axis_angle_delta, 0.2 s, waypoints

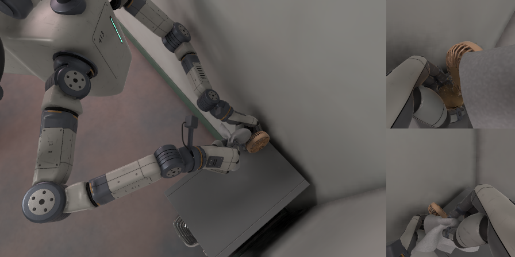R 467 -218 173, 20 67 -72, 96 -29 -1, 0, tips 11 37 125, 16 54 126, 6 45 63, -10 43 56, -22 42 51. L 548 -165 15, 34 -69 -63, -92 -39 -7, 21, tips 17 -22 124, 15 -72 125, 6 -45 63, -10 -43 56, -22 -41 51. Camera 440 -467 855, -12 38 -92, 99 13 -7

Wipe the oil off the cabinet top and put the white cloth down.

right position: 0.5 1.5 -0.7; rotation: -0.22 0.09 -0.97 2.1; thumb: 0.9 4.1 -2.2; index: 0.9 -4.2 -2.6; middle: 0.0 0.0 0.0; ring: 0.0 0.0 0.0; little: 0.0 0.0 0.0
left position: 0.0 0.0 -0.2; rotation: 0.27 0.94 0.21 0.3; gripper: 0.6; thumb: 0.2 -3.4 -1.2; index: 0.5 3.3 -1.2; middle: 0.0 0.0 0.0; ring: 0.0 0.0 0.0; little: 0.1 0.1 0.1
